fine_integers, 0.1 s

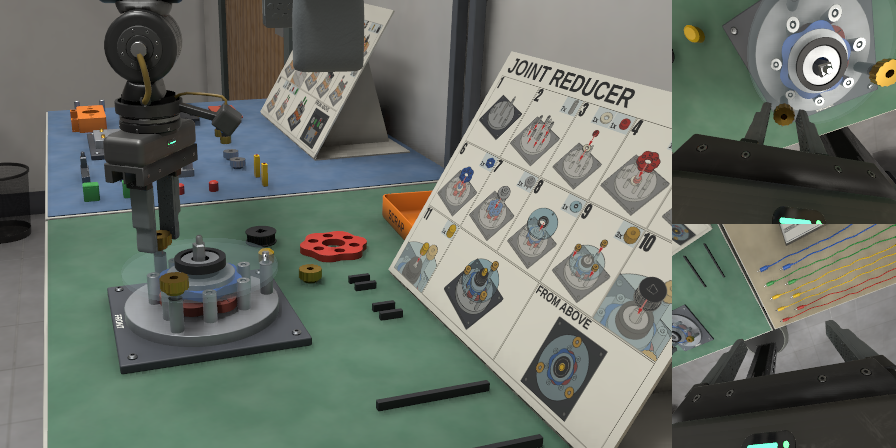R 517 -350 370, 0 0 -100, 0 -100 0, 110. L 421 206 80, 0 0 -100, -49 -87 0, 36. Base. Camera 480 -656 398, 15 93 -34, 99 -16 1
51681,-35034,37011,-31412,4,11,11000,42093,20638,8019,30385,-7903,-6,3586,0,0,0

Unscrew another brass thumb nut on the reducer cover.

51686,-35018,37009,-31414,1,7,11000,42058,20645,8011,29867,-9678,-11,3586,-3,-1,-1
